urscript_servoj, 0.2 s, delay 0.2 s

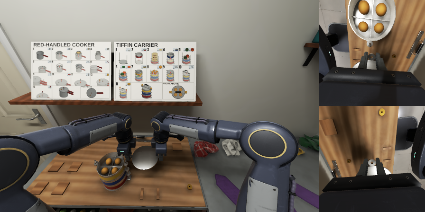R joints -14 36 29 90 -34 75 -35, 433 -8 205, 0 -1 -100, -100 1 0, 22. L joints -25 20 -10 100 -18 66 -67, 433 157 206, 1 0 -100, 100 0 1, 22. Torso joints 505. Base. Head 0 31. Camera 62 1 723, 86 0 -51, 0 -100 0
servoj([-0.2417, 0.6273, 0.5108, 1.5686, -0.5852, 1.3111, -0.6156]) # right
rq_move(204) # right
servoj([-0.4311, 0.3418, -0.1828, 1.7435, -0.3059, 1.1558, -1.1747]) # left
rq_move(204) # left
set_torso([0.505])
set_base([0.000, 0.000, 0.0000])
set_head([0.0006, 0.5374])

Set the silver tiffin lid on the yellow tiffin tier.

servoj([-0.2625, 0.6187, 0.5222, 1.5736, -0.5724, 1.3179, -0.5962]) # right
rq_move(255) # right
servoj([-0.4263, 0.3049, -0.1836, 1.7582, -0.3082, 1.1837, -1.1911]) # left
rq_move(255) # left
set_head([-0.0023, 0.5399])
